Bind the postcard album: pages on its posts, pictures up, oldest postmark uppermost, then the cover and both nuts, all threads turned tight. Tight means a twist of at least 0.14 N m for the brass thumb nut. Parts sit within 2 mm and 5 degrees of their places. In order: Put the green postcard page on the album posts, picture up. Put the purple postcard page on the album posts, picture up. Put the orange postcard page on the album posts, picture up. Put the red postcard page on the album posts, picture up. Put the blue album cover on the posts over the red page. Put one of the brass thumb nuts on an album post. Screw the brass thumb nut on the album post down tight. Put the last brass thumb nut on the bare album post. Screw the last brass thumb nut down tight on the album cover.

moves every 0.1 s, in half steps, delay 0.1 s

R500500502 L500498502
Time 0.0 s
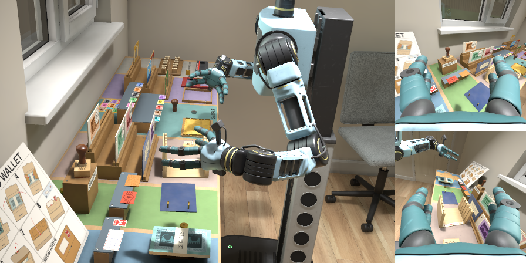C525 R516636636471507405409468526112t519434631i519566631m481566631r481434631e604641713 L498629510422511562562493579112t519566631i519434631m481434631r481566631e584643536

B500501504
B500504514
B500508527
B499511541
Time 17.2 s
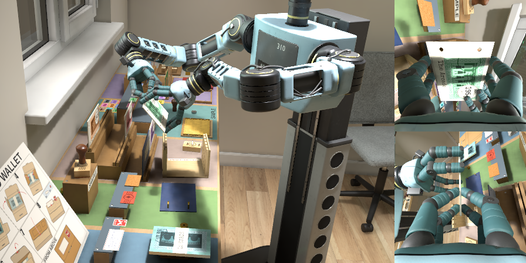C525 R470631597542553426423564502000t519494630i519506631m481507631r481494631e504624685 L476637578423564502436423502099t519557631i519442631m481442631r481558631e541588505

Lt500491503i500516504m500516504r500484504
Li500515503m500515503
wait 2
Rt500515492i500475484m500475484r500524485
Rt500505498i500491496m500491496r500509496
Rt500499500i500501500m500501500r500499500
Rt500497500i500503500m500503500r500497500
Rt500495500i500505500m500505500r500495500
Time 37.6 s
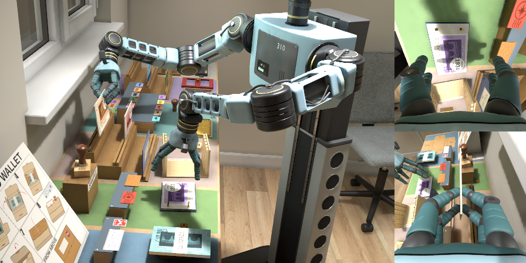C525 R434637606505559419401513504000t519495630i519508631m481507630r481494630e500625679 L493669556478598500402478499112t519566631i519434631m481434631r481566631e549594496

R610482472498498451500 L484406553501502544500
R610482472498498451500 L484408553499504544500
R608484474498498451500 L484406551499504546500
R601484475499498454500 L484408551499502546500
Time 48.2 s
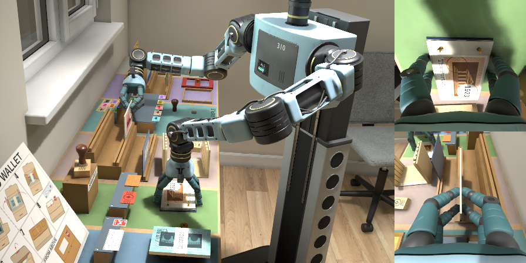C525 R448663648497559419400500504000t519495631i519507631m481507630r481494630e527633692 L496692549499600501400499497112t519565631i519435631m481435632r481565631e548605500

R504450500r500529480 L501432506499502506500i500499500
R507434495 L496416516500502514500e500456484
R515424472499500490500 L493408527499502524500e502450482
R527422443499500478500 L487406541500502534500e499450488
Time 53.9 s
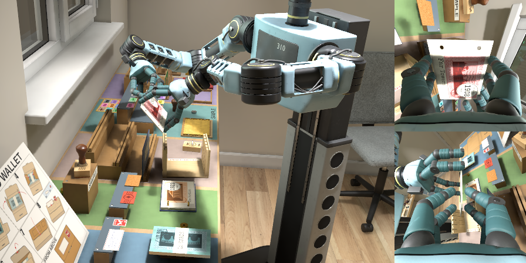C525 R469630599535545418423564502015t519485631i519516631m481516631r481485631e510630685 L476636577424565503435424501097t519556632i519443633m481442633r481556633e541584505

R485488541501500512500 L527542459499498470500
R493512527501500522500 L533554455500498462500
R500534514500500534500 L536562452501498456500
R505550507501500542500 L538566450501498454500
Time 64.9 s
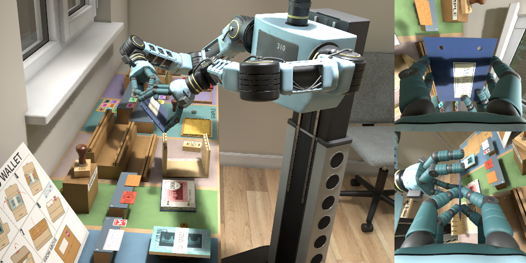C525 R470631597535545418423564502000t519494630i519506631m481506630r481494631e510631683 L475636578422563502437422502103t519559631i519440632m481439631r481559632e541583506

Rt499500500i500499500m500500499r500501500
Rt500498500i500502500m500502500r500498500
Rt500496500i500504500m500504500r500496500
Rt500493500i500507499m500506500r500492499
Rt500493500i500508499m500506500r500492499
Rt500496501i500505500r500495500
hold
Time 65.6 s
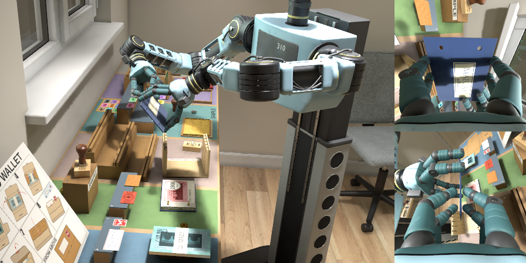C525 R470631597535545418423564502011t518486630i519513631m481513631r481486631e510631683 L475636578422563502437422502103t519559631i519440632m481439631r481559632e541583506

R499494506 L505500493
R494488521 L506504481500500496500
R488480535r500501500 L512514469501500488500
R485476543i500499500 L518528462501498478500
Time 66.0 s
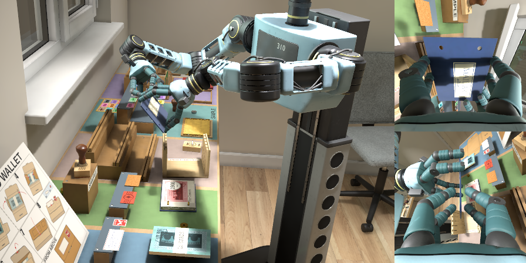C525 R469630598535545418423564502015t518485631i519516631m481515631r481484631e510631684 L475636577423563502437423502103t519559631i519440632m481439631r481559632e541583505

R494476552 L527544459502498468500
R511482566 L533554455501498460500
R533490580 L537560454501498456500
R552494594e566504542 L540562452501498454500
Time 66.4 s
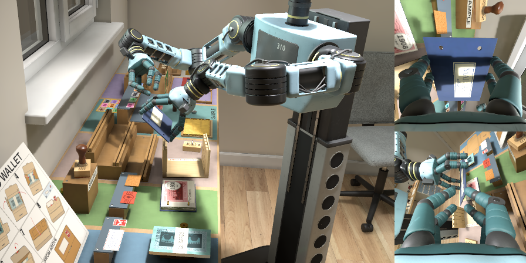C525 R468627607535545418423564502014t518485631i519515631m481515631r481485631e511628687 L479643571434575502425434501103t519559631i519440632m481439631r481559632e544584501

R561498600e574512537 L540564450499498452500
R561500600e577510533 L538564450499498452500
R555500587502498498500e568496536 L538566450499498452500
R544500569e554482536 L538566450501496452500
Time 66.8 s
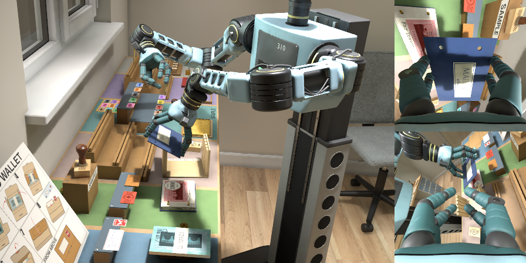C525 R476626623534545417423563502014t518485631i519515631m481515631r481485631e524630694 L485654563456590501410456500103t519559631i519440632m481439631r481559632e546586498

R533500548e537478530 L538566450501496452500
Re520484520 L538566450501496452500
R511498509 L533568457501498458500
L527576471500498466500
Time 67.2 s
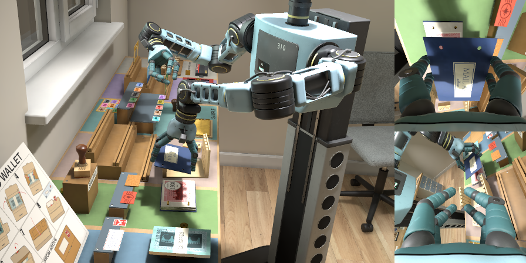C525 R482626632535545418423564502014t518485631i519515631m481515631r481485631e531628699 L492666554482598500402482498103t519559631i519440632m481439631r481559632e547590496

R504498500 L520576486499500476500
L514570502500500486500e485536526
L507558511e485528526
L504550515
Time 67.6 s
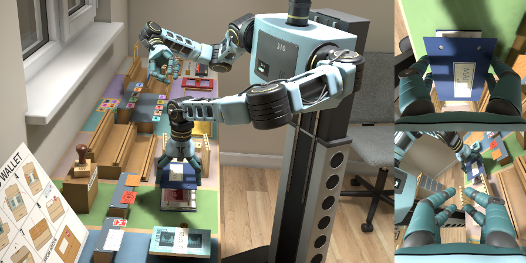C525 R482626632536545418423564502014t518485631i519515631m481515631r481485631e532627699 L495677551499600500400499498103t519559631i519440632m481439631r481559632e546596499

L503538512
L503524506
L502512502
hold
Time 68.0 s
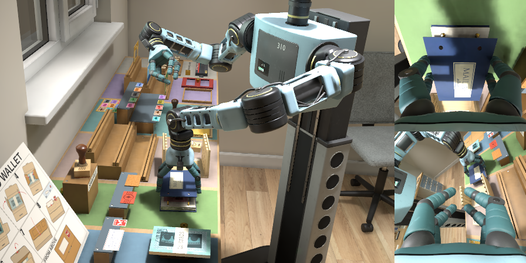C525 R482626633536545418423564502014t518485631i519515631m481515631r481485631e532627699 L496685553500600500400500498103t519559631i519440632m481439631r481559632e545600502

hold
L502498500
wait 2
L503500490500498500500
L502502482
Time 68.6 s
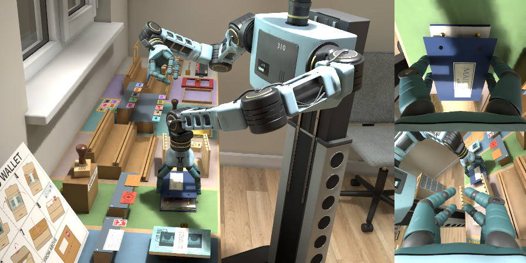C525 R482626633536545418423564502014t518485631i519515631m481515631r481485631e532627699 L496686553500600500400500498103t519559631i519440632m481439631r481559632e545600502

L503504476
L503504476502498500500
L502504482
L503504490
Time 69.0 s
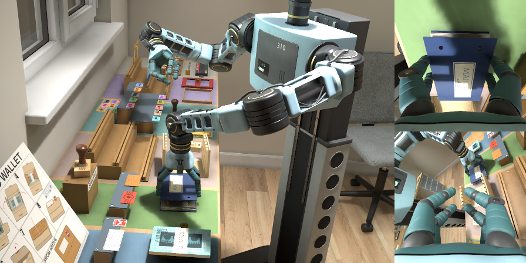C525 R482626633536545418423564502014t518485631i519515631m481515631r481485631e532627699 L496686551500600500400500497103t519559631i519440632m481439631r481559632e546600501

L502504496
L502504498
L502506498
L502506498
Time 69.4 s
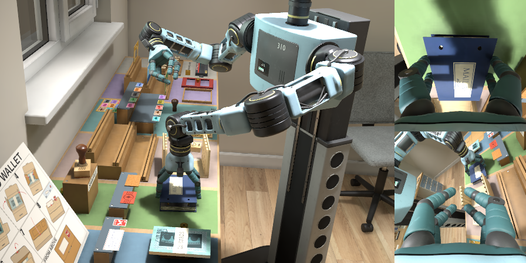C525 R482626633536545418423564502014t518485631i519515631m481515631r481485631e532627699 L496687549500600501400500496103t519559631i519440632m481439631r481559632e546601500

L502506498
L502506500
L502508500
L504512500
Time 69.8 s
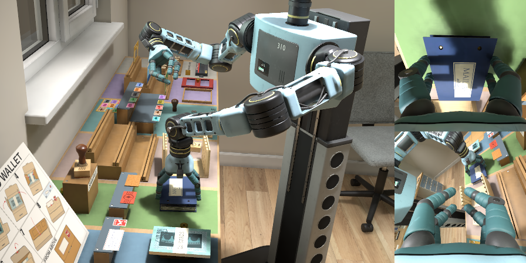C525 R482626633536545418423564502014t518485631i519515631m481515631r481485631e532627699 L496689549500600501400500496103t519559631i519440632m481439631r481559632e546601501

L504512498
L502512498
L502508500
L502504500
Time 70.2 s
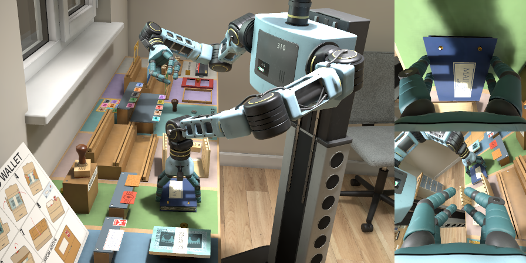C525 R482626633536545418423564502014t518485631i519515631m481515631r481485631e532627699 L496690549500600501400500496103t519559631i519440632m481439631r481559632e546603501

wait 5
L502502500t500487503i500517503m500518503r500482503
hold
hold
hold
Lt500489503i500516503m500517504r500484503
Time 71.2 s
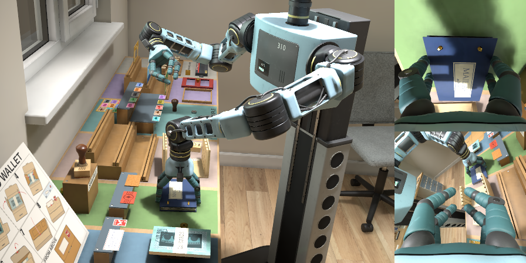C525 R482626633536545418423564502014t518485631i519515631m481515631r481485631e532627699 L496691549500600501400500496104t519559632i519440632m481439631r481559632e546603501

Lt500493502i500511503m500511503r500490503
Lt500500501i500502502m500503502r500499502
Lt500505500i500496500m500497500r500505500
Lt500506499i500495499m500495499r500506499
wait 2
Li500499500m500499500
hold
L504488498
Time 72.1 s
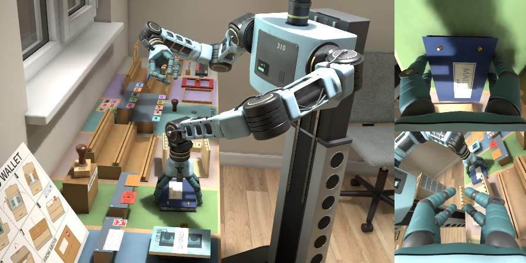C525 R482626633536545418423564502014t518485631i519515631m481515631r481485631e532627699 L496692549500600501400500496112t519566631i519434631m481434631r481565631e546603501

L502468498
L502444498
L502424500
L502410498e504450480
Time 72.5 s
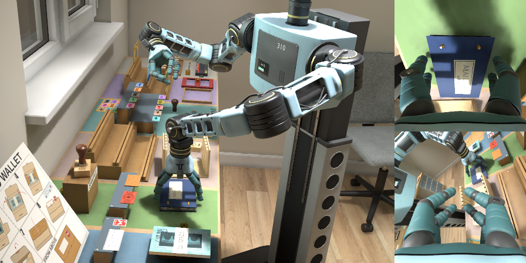C525 R482626633536545418423564502014t518485631i519515631m481515631r481485631e532627699 L496689549500600501400500496112t519566631i519434631m481434631r481566631e547601500

L502404500e504446482
L502408500e504450486
L502420500
L502442500
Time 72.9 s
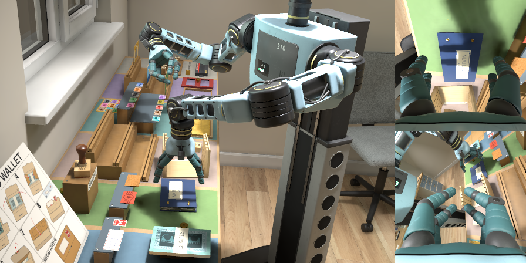C525 R482626633536545418423564502014t518485631i519515631m481515631r481485631e532627699 L496673549499600501400500496112t519566631i519434631m481434631r481566631e547593497

hold
hold
L502496498
hold
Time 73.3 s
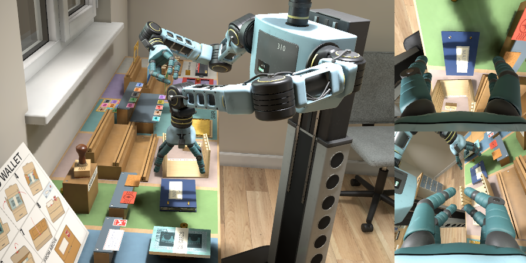C525 R482626633536545418423564502014t518485631i519515631m481515631r481485631e532627699 L496665549500600501400500496112t519566631i519434631m481434631r481566631e548589496

hold
Lt500498500i500498499m500498499r500507497
Lt500488504i500507503m500507503
Lr500507497
Lt500488503r500507496
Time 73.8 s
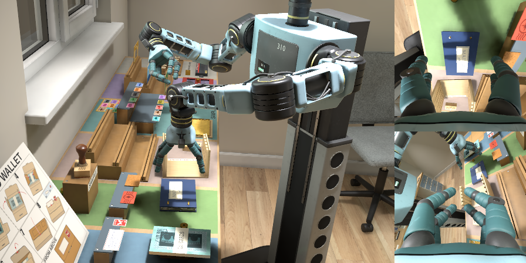C525 R482626633536545418423564502014t518485631i519515631m481515631r481485631e532627699 L496665549500600501400500496108t519560633i519436632m481436632r481571629e548589496

Lt500488502i500507502m500507502r500507496
Lt500488502i500507502m500507502r500507496
Lt500488501i500507502m500507502r500506496
Lt500488501i500507502m500507502r500506496
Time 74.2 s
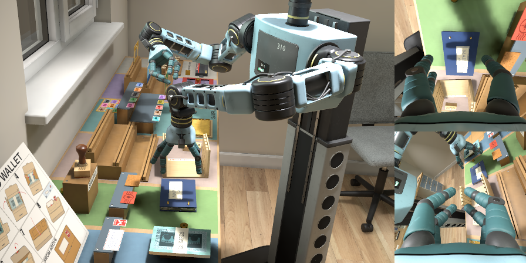C525 R482626633536545418423564502014t518485631i519515631m481515631r481485631e532627699 L496665549500600501400500496085t519545636i519444635m481444635r481578625e548589496

Lt500488500i500507501m500507501r500506496
Lt500488499i500507501m500507501
Lt500488499i500506501m500506501
Lt500488499i500506501m500506501r500502499
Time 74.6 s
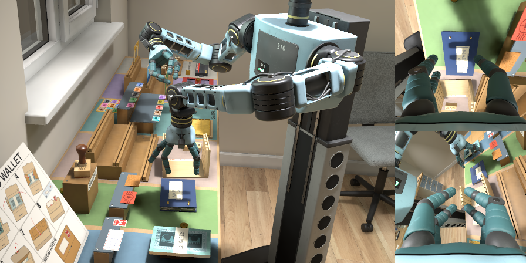C525 R482626633536545418423564502014t518485631i519515631m481515631r481485631e532627699 L496665549500600501400500496062t519530636i519452636m481452636r481584621e548589496

Lt500488498r500502499
Lt500488497i500503500m500503500r500502499
L495490493t500488497i500502500m500502500r500502499
L484476482t500489496i500502500m500502500r500501499
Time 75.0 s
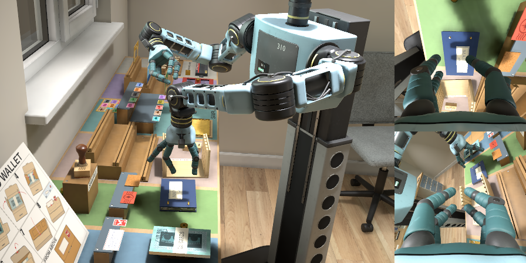C525 R482626633536545418423564502014t518485631i519515631m481515631r481485631e532627699 L496665549500600501400500496043t519515633i519457637m481456637r481587620e548589496

L467456470t500492497i500502500m500502500
L454440459m500502500r500501499
L451436454i500502500m500502500r500500499
L456442459m500502500
